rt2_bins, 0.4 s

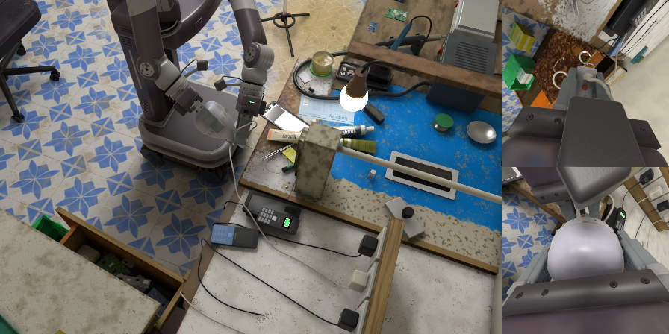R 359 -446 869, 80 -11 -59, 41 -61 67, 94. L 426 -444 831, 5 -72 -69, 41 -62 67, 28. Camera 702 -1070 1771, -19 50 -85, 93 37 1

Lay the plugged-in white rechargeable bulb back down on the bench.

0 129 128 128 128 128 128 0 128 128 128 128 128 128 205
